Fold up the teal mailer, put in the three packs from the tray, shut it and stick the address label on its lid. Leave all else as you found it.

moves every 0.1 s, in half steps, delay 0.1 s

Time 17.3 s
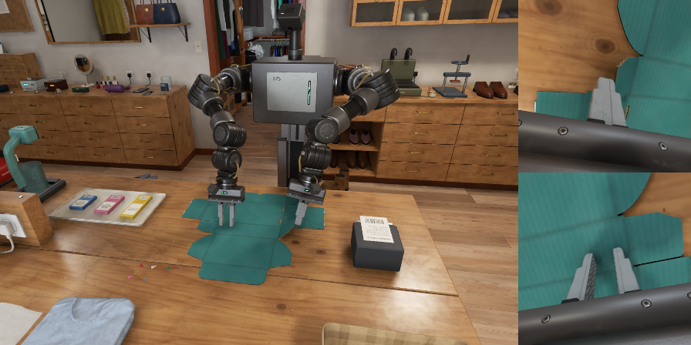C528 R466658462495596474402499518024e447565531 L521649452472594479405477523000e589559495

R500516502 L460484503502502504500
R500516502 L464488503
L468494503
L468498503
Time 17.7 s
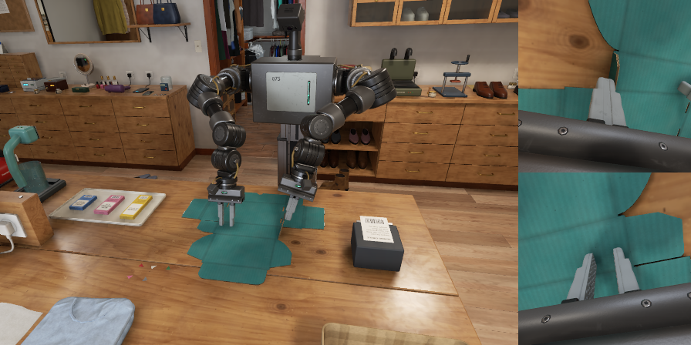C528 R466658462495596474402500518024e447565531 L514647453470593480406475523000e584558496

L466502503
L466506503
L468512503
L472516502
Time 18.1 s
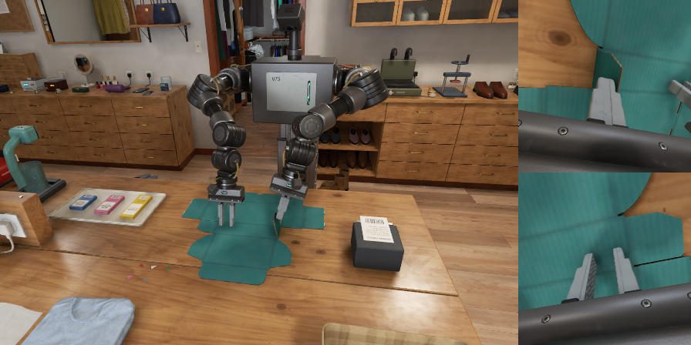C528 R466658462495596474402500518024e447565531 L508647454470593480406475523000e579559496

L474520502
L476522502
L476526502
L480528502
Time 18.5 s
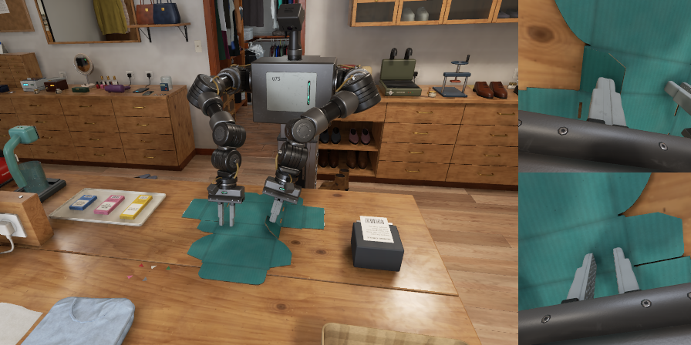C528 R466658462495596474402500518024e447565531 L503650455470593480406475523000e575562497

L484530500
L488532500
L494526498
L500512498
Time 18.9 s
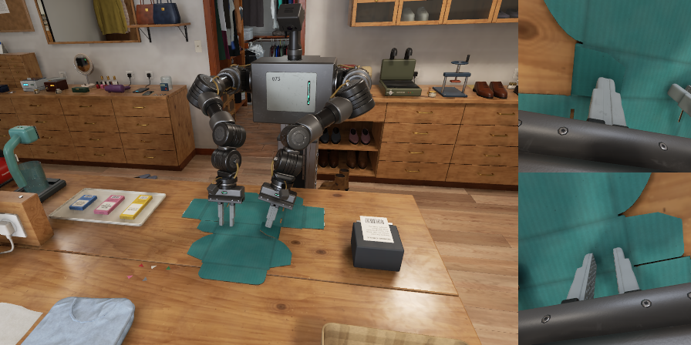C528 R466658462495596474402500518024e447565531 L500657455470593480406475523000e571567497

L504480498500498494500e492476504
R500512502502498500476 L506452498498496488500e480452510
R488494504 L504426498496494482500e464436517
R472472506 L504424498496494478524e458440523
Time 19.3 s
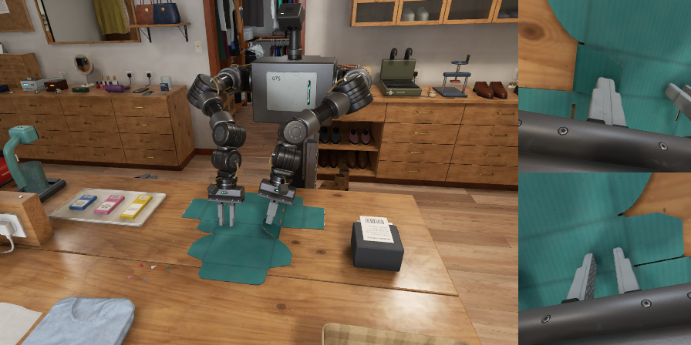C528 R466658462495597474401500517024e446564531 L501649455477595478404482521000e567559499

R440466507 L502442500498494480500e456456523
R418474513 L502472504498496484500
R408486516 L502490502498496486500
R410490512 L500494500498496488500
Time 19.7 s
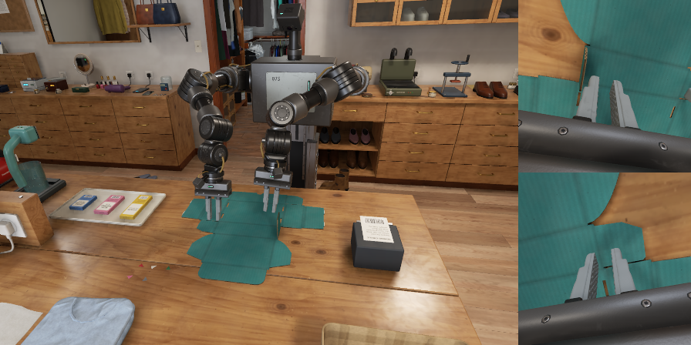C528 R451653464495597474401500517004e435559535 L502641455489596476402494518024e559553503

R424492511e446502523 L500496500498498490500
R442494509 L502496502498498492500
R470496505
R490496502
